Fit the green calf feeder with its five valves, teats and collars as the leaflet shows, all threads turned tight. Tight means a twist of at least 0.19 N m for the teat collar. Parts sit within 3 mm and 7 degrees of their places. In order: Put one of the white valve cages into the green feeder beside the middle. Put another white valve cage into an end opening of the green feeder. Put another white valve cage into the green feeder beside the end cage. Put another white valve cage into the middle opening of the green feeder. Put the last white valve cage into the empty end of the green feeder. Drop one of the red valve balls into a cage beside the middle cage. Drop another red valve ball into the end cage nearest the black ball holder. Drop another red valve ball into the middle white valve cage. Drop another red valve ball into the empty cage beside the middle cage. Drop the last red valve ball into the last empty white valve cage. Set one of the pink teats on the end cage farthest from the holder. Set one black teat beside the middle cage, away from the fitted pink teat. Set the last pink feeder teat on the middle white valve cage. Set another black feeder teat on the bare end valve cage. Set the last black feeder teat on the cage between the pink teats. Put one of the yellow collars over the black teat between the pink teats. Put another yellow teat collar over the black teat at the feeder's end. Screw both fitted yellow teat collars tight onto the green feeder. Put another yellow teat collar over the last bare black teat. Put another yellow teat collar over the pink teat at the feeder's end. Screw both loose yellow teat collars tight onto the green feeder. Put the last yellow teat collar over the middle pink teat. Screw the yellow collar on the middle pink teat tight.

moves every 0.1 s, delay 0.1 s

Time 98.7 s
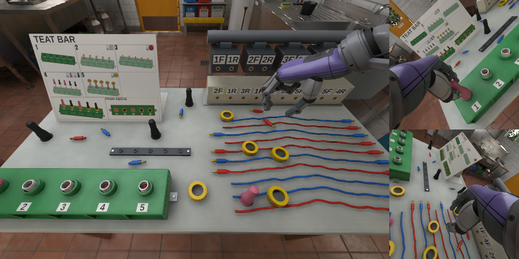C550 R550560316500600500419500559032t515524624i524571625m507571625r490540566e621530252 L380574280500600499474500403018t515470624i524437625m506437625r490460564e383517186 E500550

Lt500498500
hold
Lt500499500
Lt500501500i500499500m500499500
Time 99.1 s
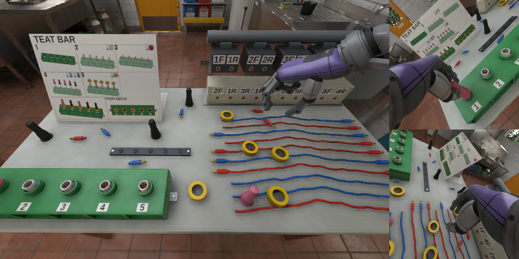C550 R550560316500600500419500559032t515524624i524571625m507571625r490540566e621530252 L380574280500600499474500403018t515470625i524437625m506437625r490460564e383517186 E500550

Lt500502500
Lt500502500i500498500m500498500
Lt500503500i500497500m500497500
Lt500505500i500495500m500495500
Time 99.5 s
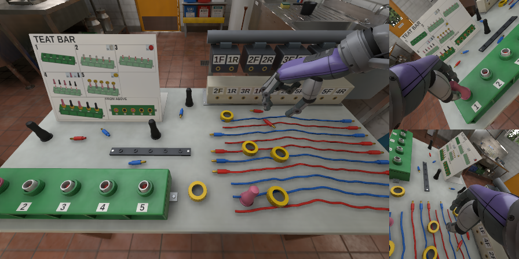C550 R550560316500600500419500559032t515524624i524571625m507571625r490540566e621530252 L380574280500600499474500403021t514472625i524436625m506436625r490460564e383517186 E500550

Lm500495500r500500501
Li500497500r500500502
L500490500
L500476500t501500500
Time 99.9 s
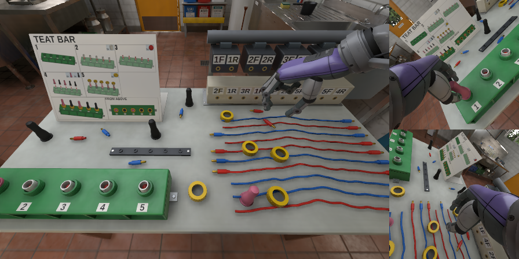C550 R550560316500600500419500559032t515524624i524571625m507571625r490540566e621530252 L380574280500600499474500403031t514476625i524431625m506430625r490460565e383517186 E500550

L503464503
L509459508
L522467519e493497515
L535478530e488500527
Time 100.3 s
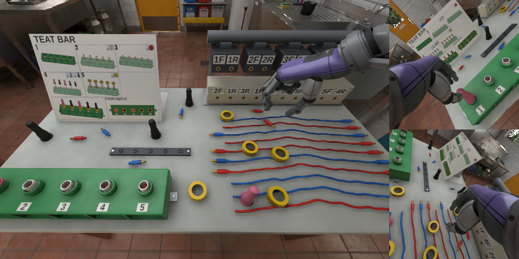C550 R550560316500600500419500559032t515524624i524571625m507571625r490540566e621530252 L382562281500600500474500403031t515477625i524430625m506430625r490460566e383515186 E500550

L542492537500500500500e485502537
L544499539e485504543
L545504538e486510547
L546507538
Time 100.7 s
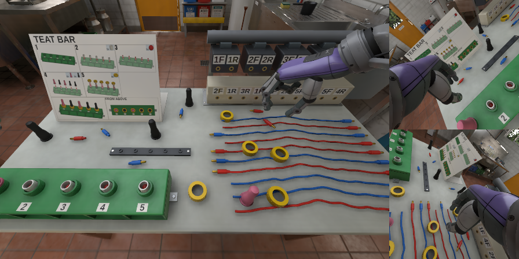C550 R550560316500600500419500559032t515524624i524571625m507571625r490540566e621530252 L397556295500600499474499403031t515477625i524430625m506430625r490460566e378515200 E500550

L545508538
L545508538
L544508538501500500500
L544508539
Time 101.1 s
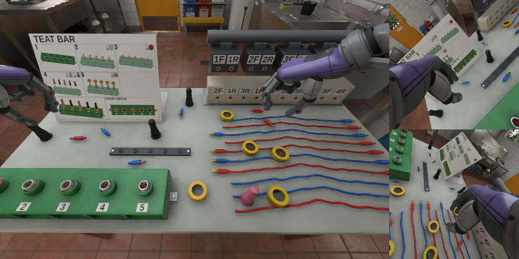C550 R550560316500600500419500559032t515524624i524571625m507571625r490540566e621530252 L416559311500600499474499403031t515477625i524430625m506430625r490460566e374524223 E500550

L545508539e516527565
L545508538e522522562
L546509538e526519558
L545509538
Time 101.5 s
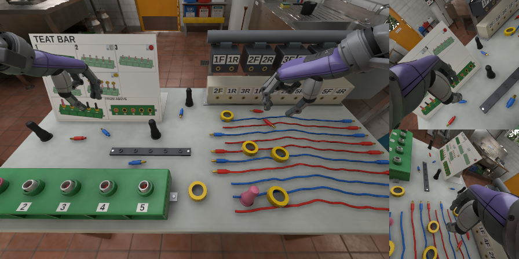C550 R550560316500600500419500559032t515524624i524571625m507571625r490540566e621530252 L434562327500600499474499403031t515476625i524430625m506430625r490460566e379535250 E500550

L544508537
L545508538
L544508538
L544509537
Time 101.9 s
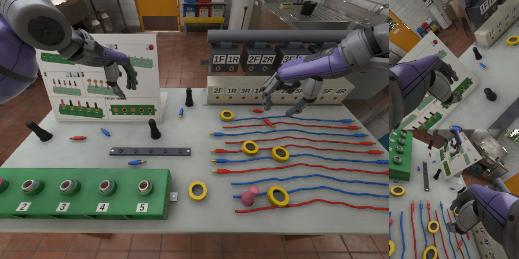C550 R550560315500600500419500559032t515524624i524571625m507571625r490540566e621530252 L452566343500600499474499403031t515476625i524430625m506430625r490460566e393542271 E500550

L545509538
L545509538
L544509538e546497528
L544511538
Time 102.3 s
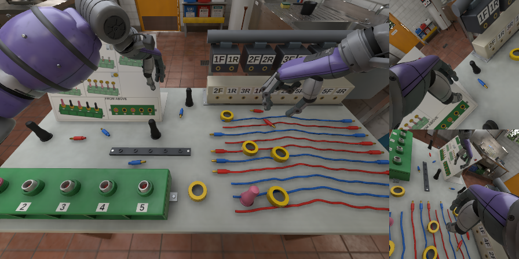C550 R550560315500600500419500559032t515524624i524571625m507571625r490540566e621530252 L470569358500600499474499403031t515476625i524430625m506430625r490460566e411544286 E500550

L542514537
L541519536
L531521528
L521522518
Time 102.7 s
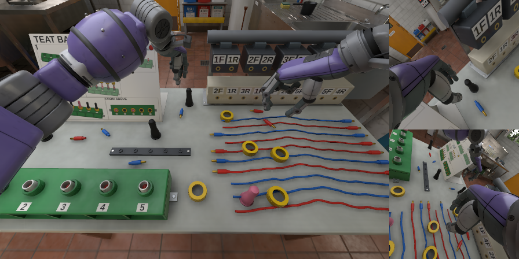C550 R550560316500600500419500559032t515524624i524571625m507571625r490540566e621530252 L488575373500600499474498403031t515476625i524430625m506430625r490460566e433543296 E500550

L509516510
L502507504
hold
hold
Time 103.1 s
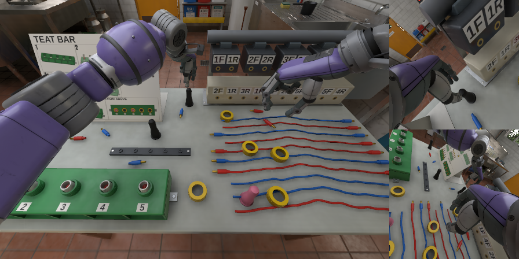C550 R550560316500600500419500559032t515524624i524571625m507571625r490540566e621530252 L493581379500600499474499403031t515476625i524430625m506430625r490460566e441544297 E500550

L500501500
hold
L500501500
L500501500
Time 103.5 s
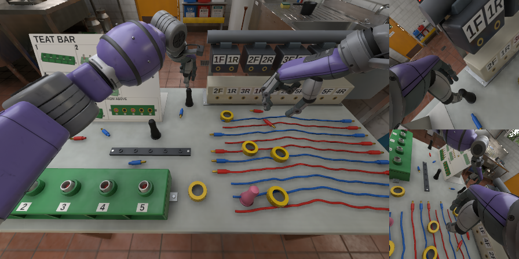C550 R550560316500600500419500559032t515524624i524571625m507571625r490540566e621530252 L493581379500600500474500403031t515476625i524430625m506430625r490460566e441544297 E500550

hold
hold
hold
L500510500
L499521500
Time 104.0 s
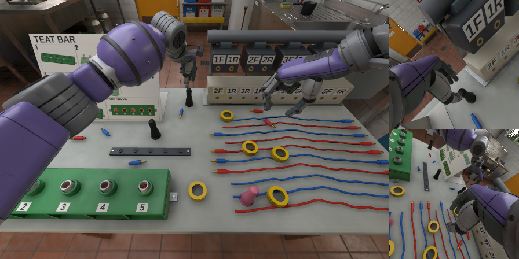C550 R550560316500600500419500559032t515524624i524571625m507571625r490540566e621530252 L493582379500600500474500403031t515476625i524430625m506430625r490460566e441544297 E500550

L499527500
L500524500
L500520500
L500515500
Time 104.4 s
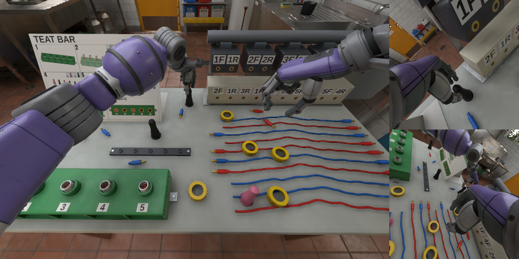C550 R550560316500600500419500559032t515524624i524571625m507571625r490540566e621530252 L493591379500600499474499403031t515476625i524430625m506430625r490460566e441549296 E500550

L500508500
hold
hold
hold
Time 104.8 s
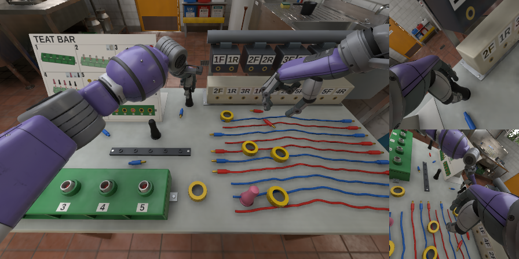C550 R550560316500600500419500559032t515524624i524571625m507571625r490540566e621530252 L493595379500600500474500403031t515476625i524430625m506430625r490460566e441551296 E500550

hold
hold
hold
L499499500
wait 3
R509506504 Lt500494500i500504500m500505500
R520513508500501501500
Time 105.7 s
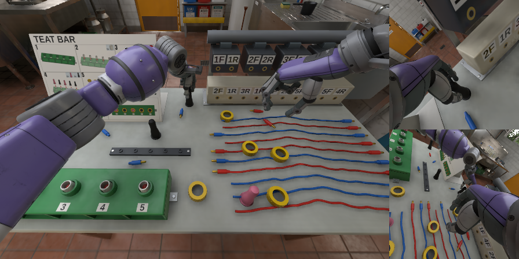C550 R550560316500600500419500559032t515524624i524571625m507571625r490540566e621530252 L493595379500600500474500403031t515476625i524430625m506430625r490460566e441551296 E500550

R530520512 L501500500t500494500m500505500
R536525515500501500500 Lt500495500i500504500m500505500
R536530516 Lt500495500m500505500
R531533513500501500500 Lt500500499i500504501m500499500
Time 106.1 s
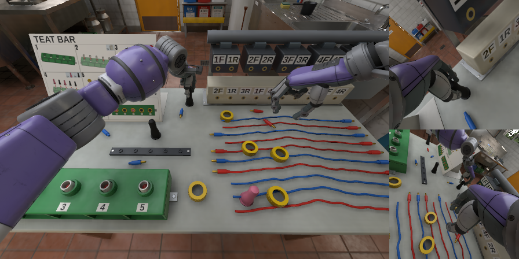C550 R561568320499600500420500560032t515524624i524571625m507571625r490540566e622532248 L493595379500600500474500403020t515470625i524435625m506436625r490460566e441551296 E500550

R521531509501502500500 Lt500497499i499500500m500501499
R511525504 Lr500500499
R503515502
L499499500
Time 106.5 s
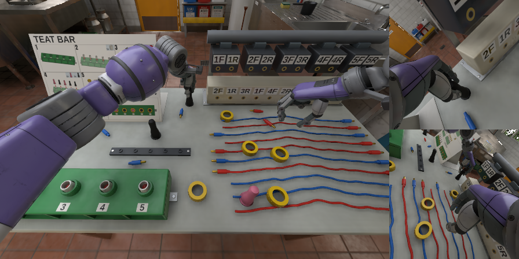C550 R570580324499600500421499561032t515524624i524571625m507571625r490540566e623534245 L493595379500600500474500403018t515469624i523436625m506436625r490460566e441551296 E500550

L499489497501504500500e492494501
L498478491501507500500e484491500
L495471479500511500500e473492497
L492471466499514500500e464496492
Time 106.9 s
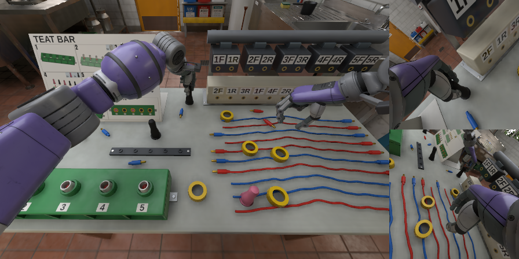C550 R570581325499600500421499561032t515524624i524571625m507571625r490540566e623535245 L493590377500600501469501405018t515469624i523435625m506436625r490460565e438549296 E500550

L490473457499515500500e460497489
L490474453500515500500e460497486
L490478453499515500500
L490478452499516500500
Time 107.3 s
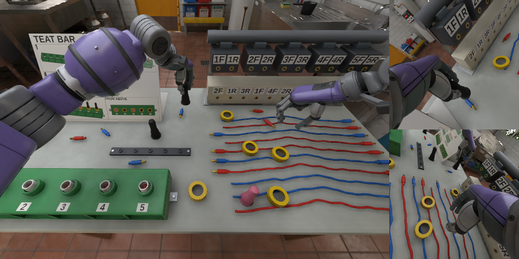C550 R570581325499600500421499561032t515524624i524571625m507571625r490540566e623535245 L490579361500600501451501413018t515469624i523435625m506436625r490460565e423547292 E500550

L490479453499516500500
L489478452499516500500
L489478453499515500500
L490480455499514500500
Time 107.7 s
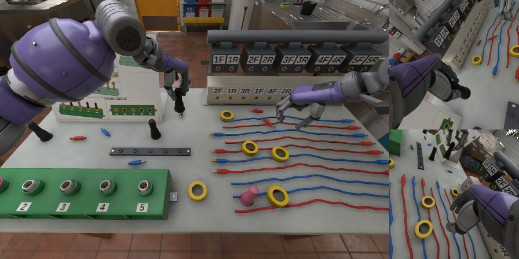C550 R570581325499600500421499561032t515524624i524571625m507571625r490540566e623535245 L486570342500600501433501426018t515469624i523435625m506436625r490460565e410546285 E500550

L492483462499512500500e481491488
L494488472499509500500
L497493485499505500500
hold
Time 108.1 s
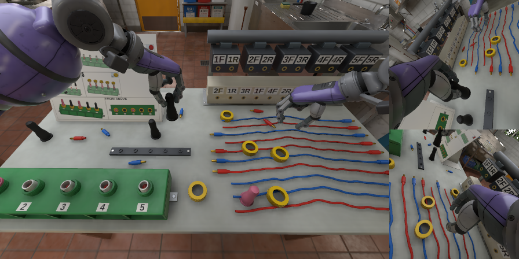C550 R570581325499600500421499561032t515524624i524571625m507571625r490540566e623535245 L482563326500600501422501438018t515469624i523435625m506436625r490460565e402543280 E500550

hold
L500500501499500500500
hold
hold
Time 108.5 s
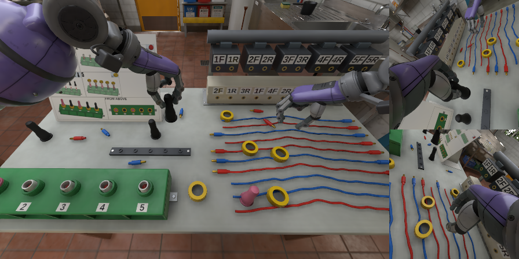C550 R570581324499600500421499561032t515524624i524571625m507571625r490540566e623534245 L482563325500600500421500439018t515469624i523435625m506436625r490460565e401543279 E500550

B499501500
B495504500
B488509500
B479516500
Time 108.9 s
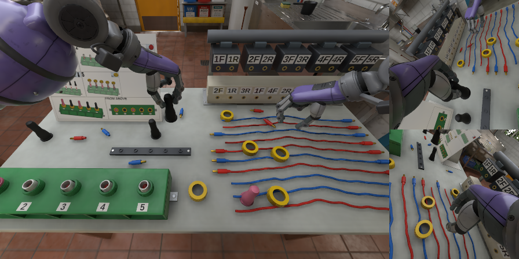C550 R570581324499600500421499561032t515524624i524571625m507571625r490540566e623534245 L482563325500600500421500439018t515469624i523435625m506436625r490460565e401543279 E500550

B471523499
B464529499
B459533499
B455536499
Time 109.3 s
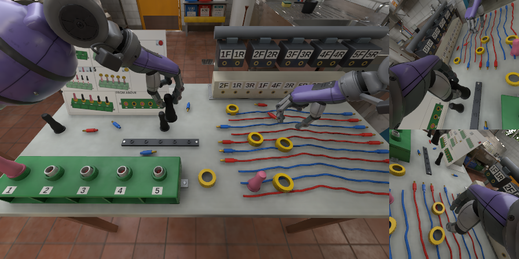C550 R570581325499600500421499561032t515524624i524571625m507571625r490540566e623535245 L482563325500600500421500439018t515469624i523435625m506436625r490460565e402543279 E500550

B455536499
B455536499
B457534500
B462530500
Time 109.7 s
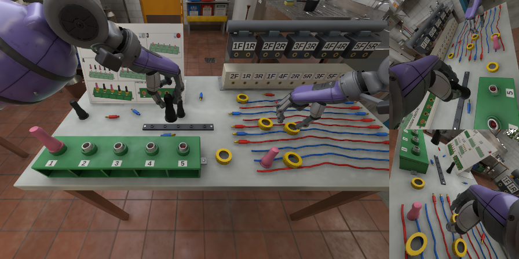C550 R570581325499600500421499561032t515524624i524571625m507571625r490540566e623535245 L482562325500600500421500439018t515469624i523435625m506436625r490460565e402543280 E500550

B468525500
B476519499
B484512499
B493506500
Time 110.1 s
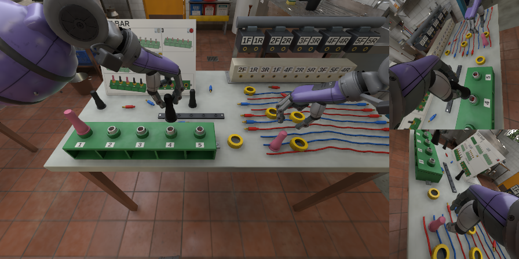C550 R570581325500600501421499561032t515524624i524571625m507571625r490540566e623535246 L482562325500600500421500439018t515469624i523435625m506436625r490460565e402543280 E500550

hold
hold
L501501501
hold
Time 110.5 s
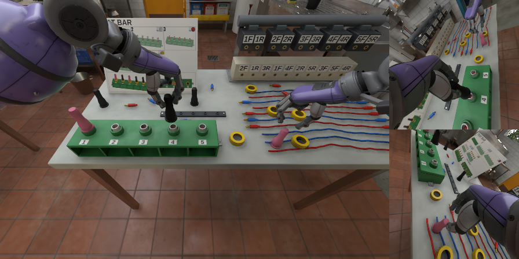C550 R570581324500600500421499561032t515524624i524571625m507571625r490540566e623534245 L482563325500600500421500439018t515469624i523435625m506436625r490460565e401543279 E500550

hold
R500500500
hold
hold
R501510500 L500510499
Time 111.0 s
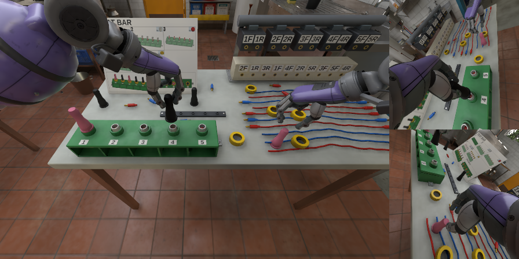C550 R570581324499600500421499561032t515524624i524571625m507571625r490540566e623534245 L482563325500600500421500439018t515469624i523435625m506436625r490460565e402543279 E500550

R502521500 L501520499
R501528500499500499500 L501523499
R501526500 L500519500
R500521500 L500516500
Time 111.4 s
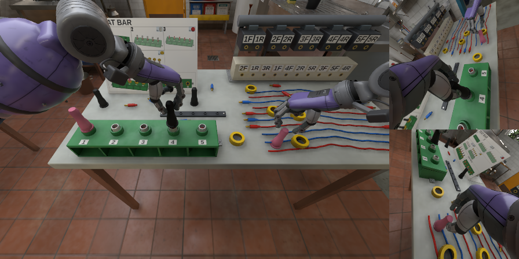C550 R570588324500600500421500561032t515524624i524571625m507571625r490540566e623536245 L482569325500600500421500439018t515469624i523435625m506436625r490460565e401546278 E500550

R500516500 L500513500
R500508500 L500507500
hold
hold
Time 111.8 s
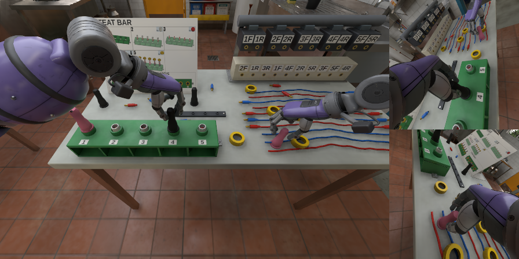C550 R570595324500600500421500561032t515524624i524571625m507571625r490540566e622538246 L482574325500600500421500439018t515469624i523435625m506436625r490460565e401548277 E500550

hold
hold
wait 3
L501501501
hold
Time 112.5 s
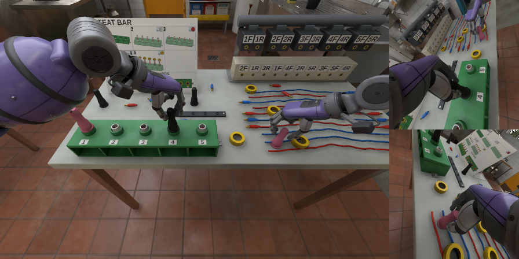C550 R571595324500600500421500561032t515524624i524571625m507571625r490540566e622538246 L482574325500600500421500439018t515469624i523435625m506436625r490460565e401548277 E500550

hold
hold
hold
L500500500
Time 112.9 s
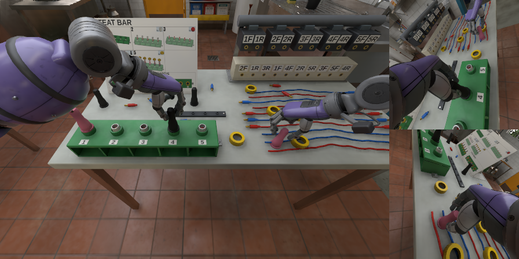C550 R571595324500600500421500561032t515524624i524571625m507571625r490540566e622538246 L483574325500600500421500439018t515469624i523435625m506436625r490460565e401548277 E500550

hold
hold
hold
Lt499499500m500501500r500500499
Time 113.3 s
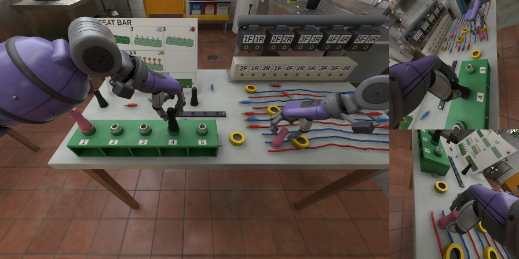C550 R571595324500600500421500561032t515524624i524571625m507571625r490540566e622538246 L483574325500600500421500439018t515469624i523435625m506436625r490460565e401548277 E500550

Lt500499500
Lt501500500m500500499r500500501
Lt500501500i500499500m500499500r500500501
Lt500502500i500498500m500498500
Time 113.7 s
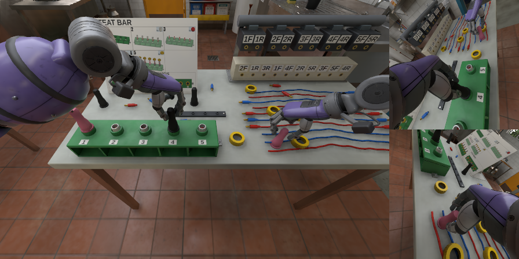C550 R571595324500600500421500561032t515524624i524571625m507571625r490540566e622538246 L483574325500600500421500439018t516469625i523435625m506436625r490460564e401548277 E500550

Lt500503500i500497500m500497500
Lt500504500i500496500m500496500
Lt500506500i500496500m500495500
L500498500r500500501
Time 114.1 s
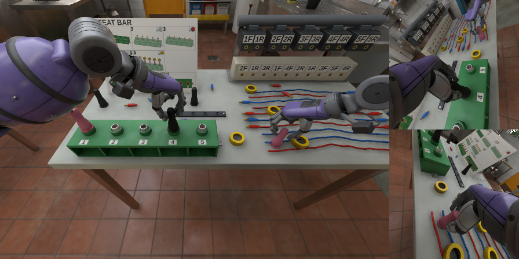C550 R571595324500600500421500561032t515524624i524571625m507571625r490540566e622538246 L483574325500600500421500439025t516472625i523432625m506433625r490460565e401548277 E500550

L500487500500499500500
L498475499500498500500
L489467497500496500500
L477467494500495500500
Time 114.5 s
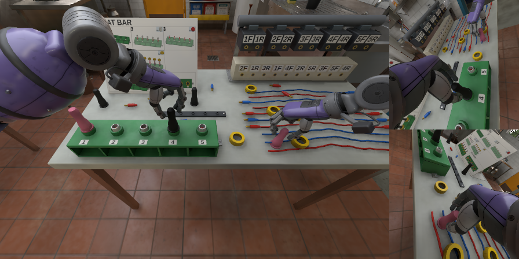C550 R571595324500600500421500561032t515524624i524571625m507571625r490540566e622538246 L482569325500600500422500438032t515477625i523430625m506429625r490460566e401546278 E500550

L463474490500495500500
L451483487500495500500
L446489485500495500500e465486458
L445491485499495500500
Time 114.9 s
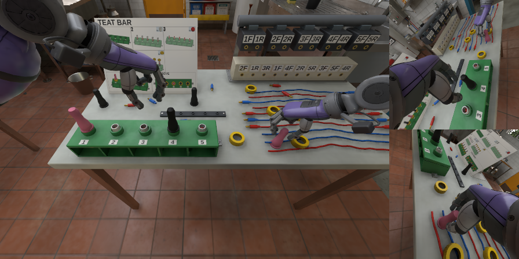C550 R571595324500600500421500561032t515524624i524571625m507571625r490540566e622538246 L468558321500600500426500432032t515477625i523430625m506429625r490460566e392541270 E500550

L443493485499495500500
L443495484500495500500
L443499484500495501500
L447503486499495501500
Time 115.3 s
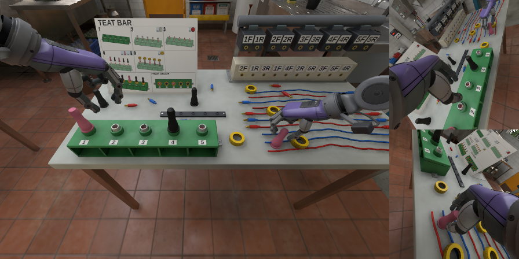C550 R571595324500600500421500561032t515524624i524571625m507571625r490540566e622538246 L446556315501600500431501427032t515477625i523430625m506429625r490460566e379535249 E500550

L459510490499496500500
L474515493500497500500
L487513496
hold
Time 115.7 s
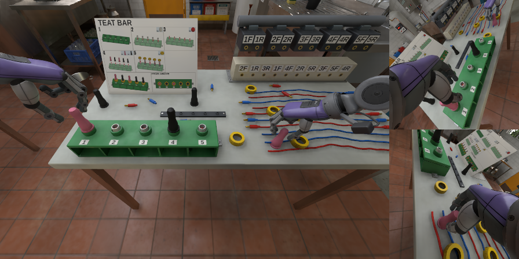C550 R571595324500600500421500561032t515524624i524571625m507571625r490540566e622538246 L428559310500600500436500423032t515477625i523430625m506429625r490460566e374528231 E500550

hold
hold
Rt500504500i500496500m500495500
hold
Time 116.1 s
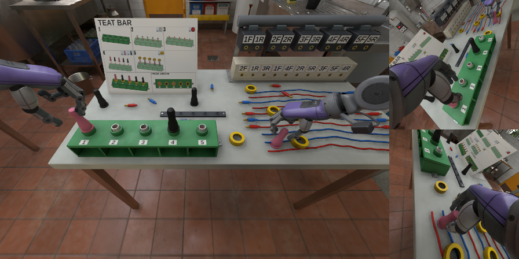C550 R571595324500600500421500561032t515524624i524571625m507571625r490540566e622538246 L427560309500600500436500423032t515477625i523430625m506429625r490460566e374527230 E500550

Ri500496500m500495500
R500500500500499500500t500503500i500496500m500495500
Rt500503500i500496500m500495500
Ri500496500m500494500
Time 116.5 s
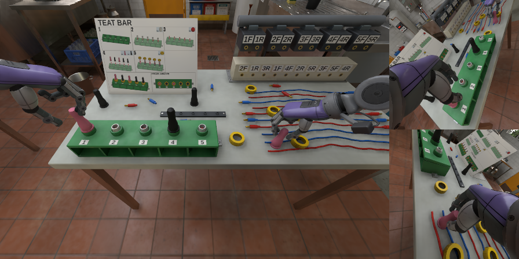C550 R571595324500600500420500561022t516528624i524566625m507564625r490540566e622538246 L427560310500600500436500423032t515477625i523430625m506429625r490460566e374527230 E500550

Rt499498500i500495500m500499499
Ri500495500m500500499
Rt500502500i499500500m500498499
R499498500r500500499
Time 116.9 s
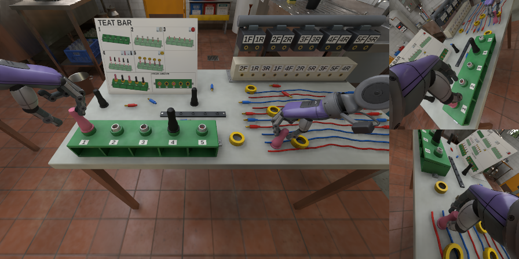C550 R571595325500600500420500560019t515527624i524560626m507562625r490540566e622538246 L427560310500600500436500423032t515477625i523430625m506429625r490460566e374527230 E500550

R496489500
R489477501500499500500r500500499
R475470501500498500500r500500499
R462469501500497500500
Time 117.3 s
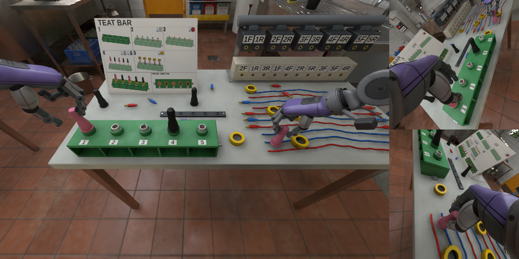C550 R569591325500600500420500560019t515528625i523562625m507561625r490540565e622537247 L427560310500600500436500423032t515477625i523430625m506429625r490460566e374527230 E500550

R454471500500497500500
R451472500500497501500e488499528
R450474500500497501500e485499531
R451476501500497500500e482497534
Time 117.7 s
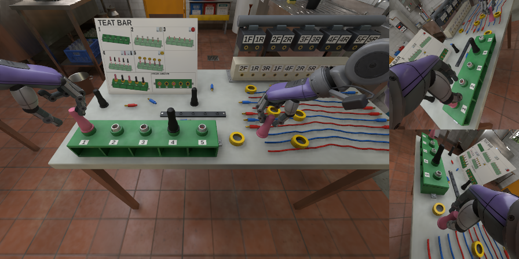C550 R551578325500600500418500557019t515528625i523562625m507561625r490540564e618537256 L427560310500600500436500423032t515477625i523430625m506429625r490460566e374527230 E500550

R450476501500497500500
R448475501500497500500
R450475500500497501500
R449475500500497501500
